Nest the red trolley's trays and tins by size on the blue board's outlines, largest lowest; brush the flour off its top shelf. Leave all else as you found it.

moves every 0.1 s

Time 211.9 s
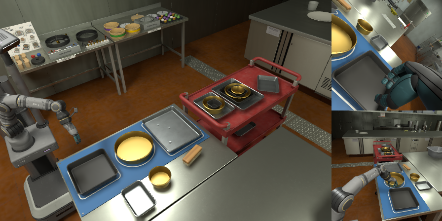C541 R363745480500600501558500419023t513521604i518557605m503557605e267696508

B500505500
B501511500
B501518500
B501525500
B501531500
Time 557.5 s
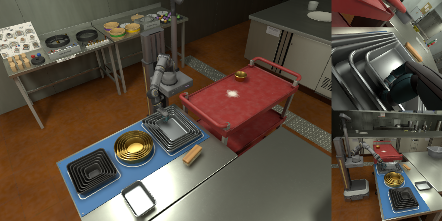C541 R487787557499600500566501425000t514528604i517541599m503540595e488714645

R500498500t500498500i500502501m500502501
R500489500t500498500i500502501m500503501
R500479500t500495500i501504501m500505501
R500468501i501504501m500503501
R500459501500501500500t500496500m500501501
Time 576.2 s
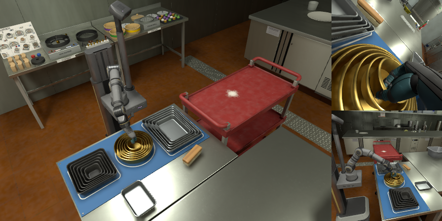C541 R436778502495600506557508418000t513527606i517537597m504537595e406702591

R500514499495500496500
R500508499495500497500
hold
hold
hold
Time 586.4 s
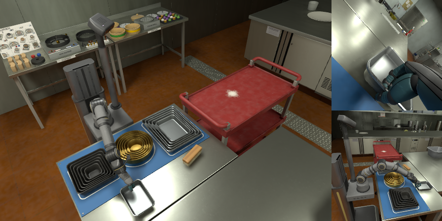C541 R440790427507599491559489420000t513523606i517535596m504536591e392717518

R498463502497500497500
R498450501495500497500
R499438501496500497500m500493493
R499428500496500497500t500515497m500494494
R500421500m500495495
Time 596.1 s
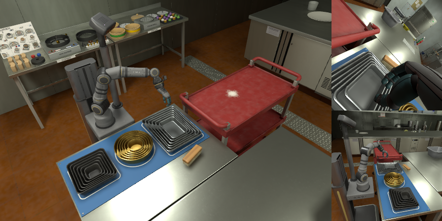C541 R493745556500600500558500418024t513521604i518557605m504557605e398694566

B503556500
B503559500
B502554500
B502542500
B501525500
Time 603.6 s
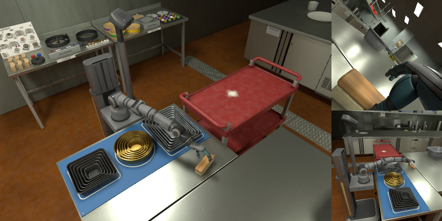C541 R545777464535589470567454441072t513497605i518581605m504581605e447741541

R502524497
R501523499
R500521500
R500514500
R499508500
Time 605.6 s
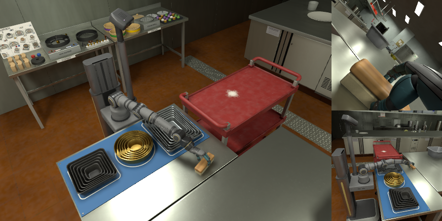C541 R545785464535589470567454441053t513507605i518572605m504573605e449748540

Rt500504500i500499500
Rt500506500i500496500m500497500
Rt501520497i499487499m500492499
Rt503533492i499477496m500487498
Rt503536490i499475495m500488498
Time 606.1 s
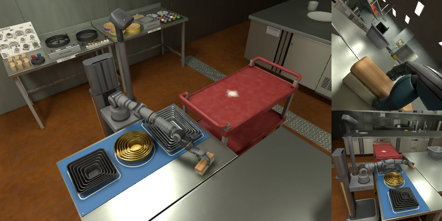C541 R545786464535589470567454441044t513513604i518568605m504570605e449748540

Rt503536488i499473493m500485497
Ri499472493
Rt504536487
Rt504537487i500473493
hold
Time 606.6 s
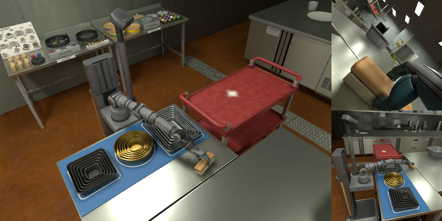C541 R545786464535589470567454441042t513513605i517567605m503568605e449748540

hold
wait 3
R499499499
hold
hold
hold
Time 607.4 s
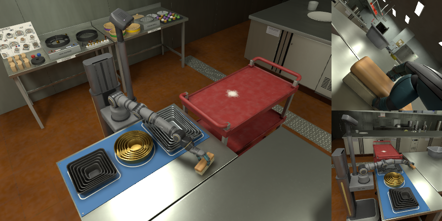C541 R545786464535589470567454441042t513513605i518567605m503568605e449748540

hold
R497486502
R495473504
R491455507
R487443509
R483434512
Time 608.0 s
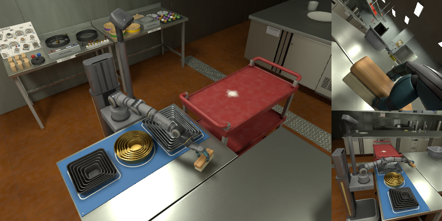C541 R544776465535589470567454441042t513513605i518567605m503568605e446738541

R480428514
R478425517
R478425517
R480433516t502537487i499474493e476463510
R483445513
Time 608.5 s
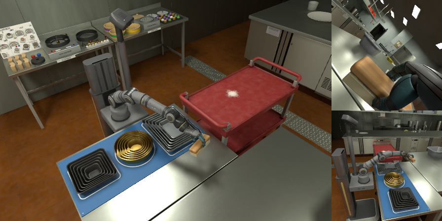C541 R536749471535589470567454441042t513513605i518567605m503568605e438718546

R488463509
hold
hold
hold
hold
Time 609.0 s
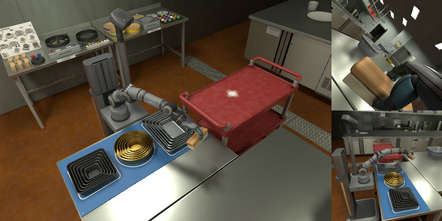C541 R534740474535589470567454441042t512513605i517567605m503568605e434714547

hold
B496502500
B485507500
B470514500
B459520500
B456522500
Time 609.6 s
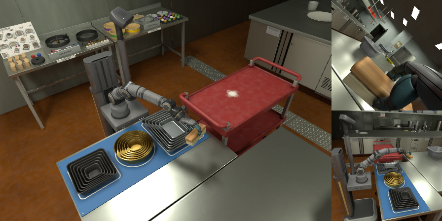C541 R532740484535589470567454441042t512513605i517567605m503568605e433714558

B462519500
B475512500
B490506500
B498506500
B500511500
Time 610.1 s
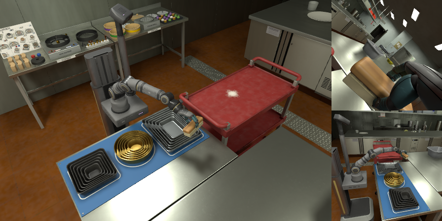C541 R530740497535589470567454441042t512513605i517567605m503568605e431714570

B498520500
B497528500
B495535500
B494541500
B493548500
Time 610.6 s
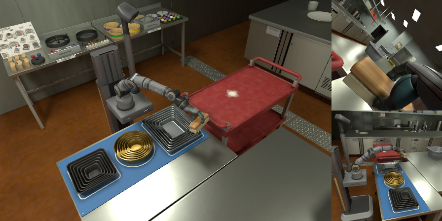C541 R541740506535589470567454441042t512513605i517567605m503568605e442714579

B493554500
B492559500
B491563500
B491568499
B490572499
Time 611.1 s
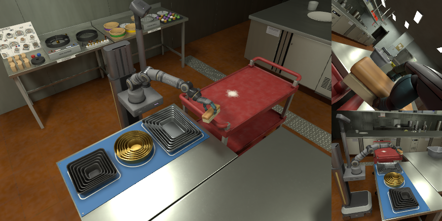C541 R562740526535589470567454441042t512513605i517567605m503568605e463714600

B490575500
B489577500
B490578500
B489579500
B489579500
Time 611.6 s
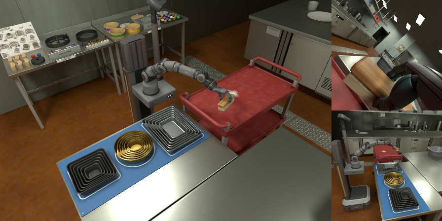C541 R591740552535589470567454441042t512513605i517567605m503568605e492714626

B489579500
B490577499
B490575500
B490572500
B491569500
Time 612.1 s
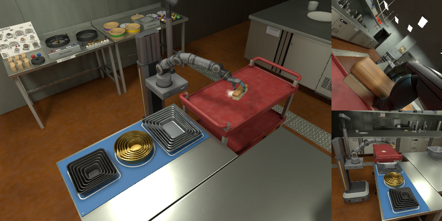C541 R616740576535589470567454441042t512513605i517567605m503568605e520714652

B491565499
B492560500
B492555500
B494549500
B494543499
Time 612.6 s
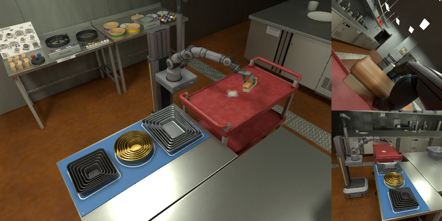C541 R640740598535589470567454441042t512513605i517567605m503568605e541714672

B495536500
B496529500
B497522500
B498515500
hold
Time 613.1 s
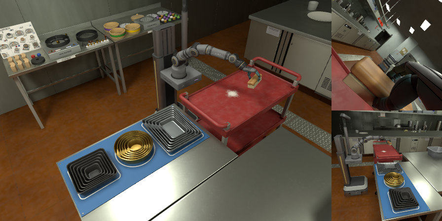C541 R650740607535589470566454441042t512513605i517567605m503568605e551714681

hold
hold
hold
hold
R492507496502503502500
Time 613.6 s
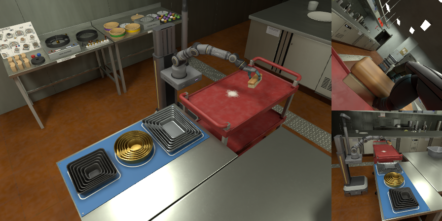C541 R651740608535589470567454441042t512513605i517567605m503568605e552714681

R485517492505506505500
R474530487509510508500
R467540484512514511500
R461547481514516513500
R460550481514517513500
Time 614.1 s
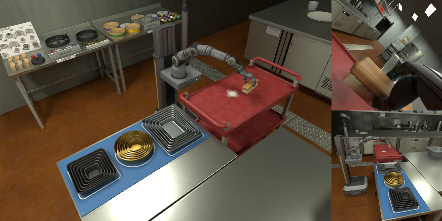C541 R642751604523594476562467429042t512513605i517567605m503568605e551714681

R465548485512514511500
R472545490509511509500
R481541497
R486535503503503503500
R485525513
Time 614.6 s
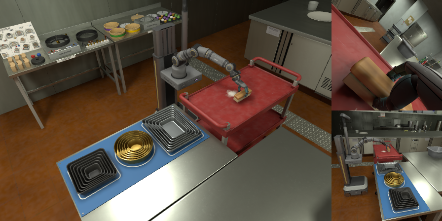C541 R631768601510598485554482418042t512513605i517567605m503568605e552716679

R480514523
R475506531
R472504535
R471503536
R471503537
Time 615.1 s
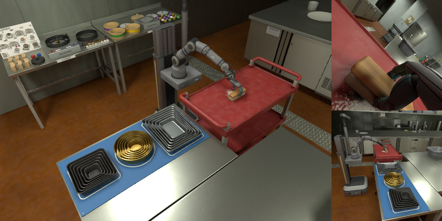C541 R623771611510598485554482418041t512514604i517567605m503568605e547706688

R471502537
R471502537
R471502537
R471502537
R471502537
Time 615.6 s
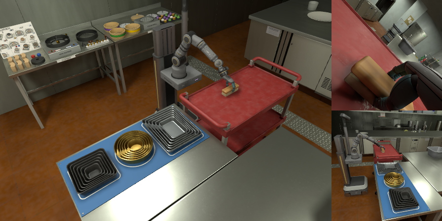C541 R613772625510598485554482418041t512514604i517567605m503568605e539697700

R471502537
R473498535
R475491531
R478478521
R479464511501500501500
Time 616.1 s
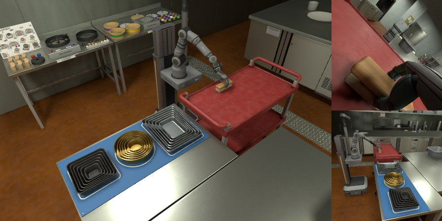C541 R604770638510598486554482418041t512514604i517567605m503568605e530692710

R469457497502500501500
R457455486503499502500t505536487m500487497
R445456478503499502500
R439457474503498503500
R437457472503498503500
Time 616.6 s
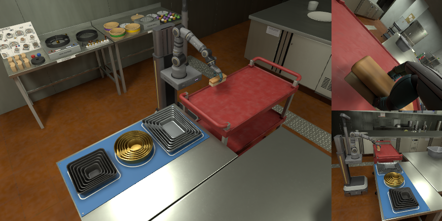C541 R588754634508599488555486418041t513514604i517567605m503568605e519691717

R437458472503498503500
R437458471504498502500
R437458471504498502500
R436458471503498503500
R438459472503498503500
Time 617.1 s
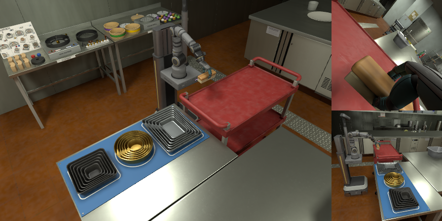C541 R564739625506600493557491418041t513514604i517567605m503568605e513691719

R445464475
R455471480502499502500
R471480487
R484489493
Rt502536487m500488497
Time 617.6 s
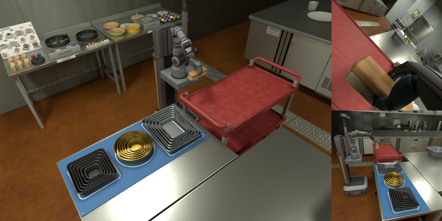C541 R548728619503600496558495419041t513514604i517567605m503568605e514691717

hold
hold
R500500499
hold
B500497500
B501491500
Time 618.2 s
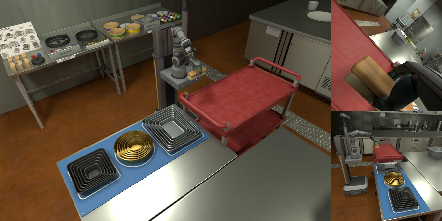C541 R547728618503600496558495419041t512514604i517567605m502568605e514691716

B502483500
B504476500
B504469500
B505463501
B506456501
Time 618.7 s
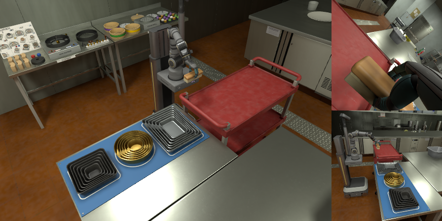C541 R538728610503600496558495419041t512514604i517567605m502568605e505691708

B507450501
B507444500
B508440500
B508435500
B509431501
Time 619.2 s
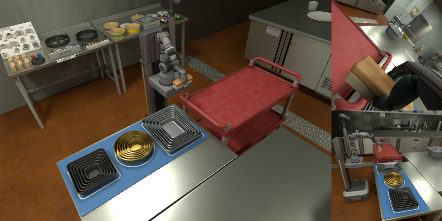C541 R520728593503600496558495419041t512514604i517567605m502568605e485691689

B509428501
B510425501
B510423501
B511421501
B511421501
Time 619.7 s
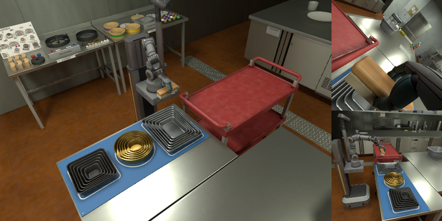C541 R493728568503600496559495419041t512514604i517567605m502568605e457691664

B511420501
B510421501
B510422500
B510424500
B510426501
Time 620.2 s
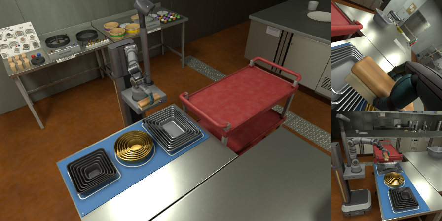C541 R462728539503600496559495419041t512514604i517567605m502568605e428691637

B509430501
B509434501
B508438500
B508442501
B507448500
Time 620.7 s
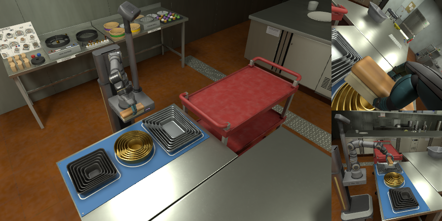C541 R438728517503600496559495419041t512514604i517567605m502568605e404691615

B506454501
B505460500
B504466501
B504473500
B503480500
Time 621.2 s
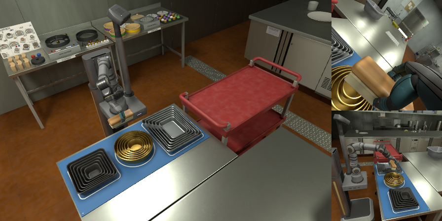C541 R424728504503600496559495420041t512514604i517567605m502568605e390691601

B502487500
B501494500
B509496500
B524492500
Rt502536487i501474493 B539486500
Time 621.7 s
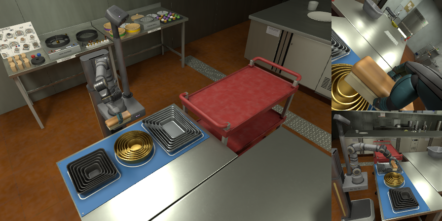C541 R422727501503600495559494420041t512514604i517567605m502568605e389691595

B545483500
B542484500
B530489500
hold
hold
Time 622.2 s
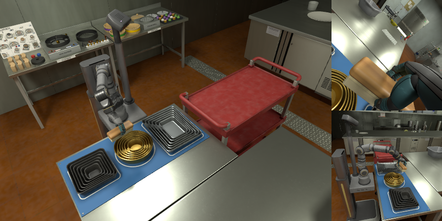C541 R428728479503600496559495420041t509514604i519566605m503569605e394691578

hold
Rt506536487m500486497
hold
hold
hold
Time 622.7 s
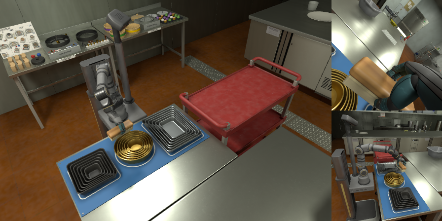C541 R428728481503600496559495420041t510514604i519567605m503569605e394691579

R511504500t507536487
R523509500499499499500
R541517501499498498500
R554523501498498497500
R564528502498497496500
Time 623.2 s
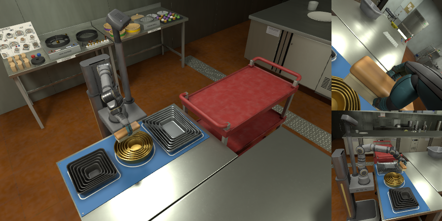C541 R439733481505600495560493421041t512514604i519567605m503568605e395691577

R569530502497497496500
R571530503497497496500
R572531503497497496500
R572530503497497496500
R572530502497497496500
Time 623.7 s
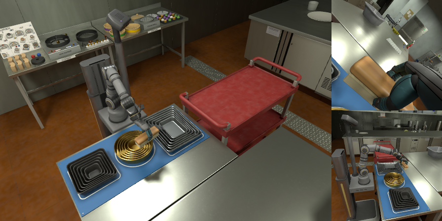C541 R466744481510599491563487423041t513514604i519567605m503568605e404692572

R572530502497497496500
R572531503497497496500
R572531502497497496500
R572531503497497496500
R572531502497497496500
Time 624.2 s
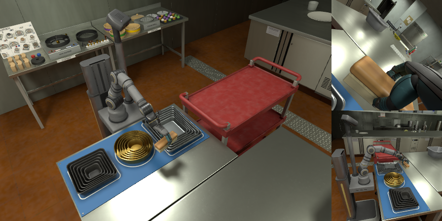C541 R493756481514598488565482426041t513514604i519567605m503568605e418696565

R572530503497497495500
R572530502497497495500
R571530502497497495500
R568532502497497496500
R561535502497498496500t506536487i498474493
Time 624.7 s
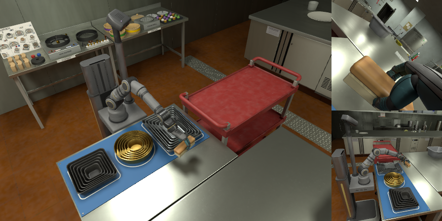C541 R519767481519597485567476429041t513514604i519567605m503568605e435708559

R546539502
R529541501
R514540500499499499500
R506537499
R501531499
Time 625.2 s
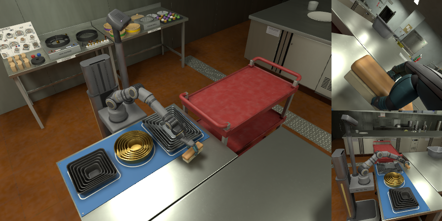C541 R529781481521596484567473431041t516513604i519567605m503567605e445719555

R500525499t502537487m501489497
R499515500
R499508500
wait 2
Rt501536487m500488497
hold
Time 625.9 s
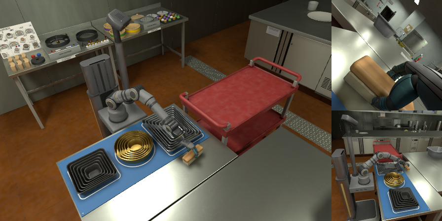C541 R529787481522596484567473431041t514514604i519567605m504567605e446721554

R499501499t501528492i498480496m500491498
Rt500510499i499493500m500497500
Rt501500500i500501500m500501500
R499501499t501499500i501501500m500501500
Rt501498500i501501500m500502500
Rt500498500i500501500m500502500
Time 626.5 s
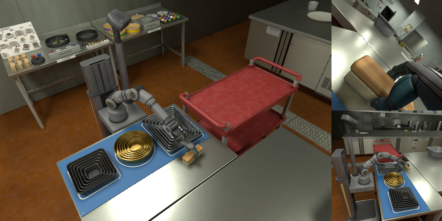C541 R529787481521596484567473431046t515511605i519570606m504570605e446721554

Rt500494500i500505500m500505500
Rt499487500i499511500m500510500
Rt498489500i499512500m500510500
Rt498493500i499506500m500506500
Ri500500499m500501500
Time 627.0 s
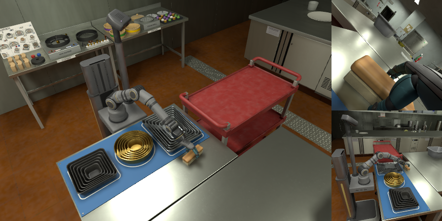C541 R529787481522596484567473431068t513499605i518580605m503580605e446721554

Rt499500500
Ri500498500
Rm500499500
Rt500501500
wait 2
R499489500
R499478500
R497465501
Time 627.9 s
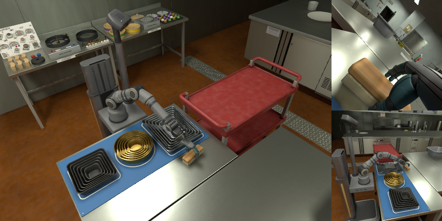C541 R529784481522596484567473431066t513500605i518578606m503579605e445720554

R492456503
R481449508
R469445514
R460443519
R456443521
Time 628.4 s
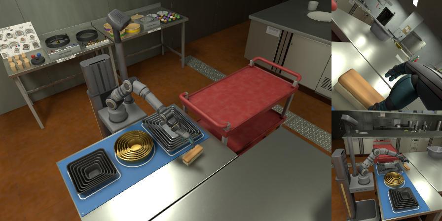C541 R521765485522596483567473431066t513500605i518578606m503579605e438709560

R454444521
R455445521
R460452518
R467461515
R478475509
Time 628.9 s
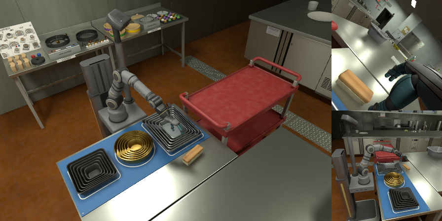C541 R506747493522596483567473431066t513500605i518578606m503579605e422696570

hold
hold
R498498500
hold
hold
